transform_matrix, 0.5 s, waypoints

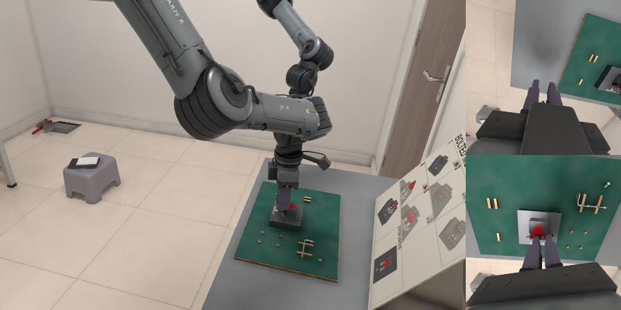R 358 -41 71, 0 0 -100, 21 -98 0, 12. L 362 202 122, 0 0 -100, 0 -100 0, 20. Base. Camera 380 -805 629, -18 85 -49, 97 22 3
right matrix: 0.978 0.208 0.002 0.358 0.208 -0.978 -0.001 -0.041 0.001 0.001 -1.000 0.071; gripper: 0.012
left matrix: 1.000 0.000 0.003 0.362 0.000 -1.000 0.000 0.202 0.003 0.000 -1.000 0.122; gripper: 0.020
base: 0.000 0.000 0.000

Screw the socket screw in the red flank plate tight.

right matrix: 0.184 0.983 -0.003 0.366 0.983 -0.184 -0.002 -0.049 -0.002 -0.002 -1.000 0.071
left matrix: 1.000 0.000 0.002 0.362 0.000 -1.000 0.000 0.202 0.002 0.000 -1.000 0.122
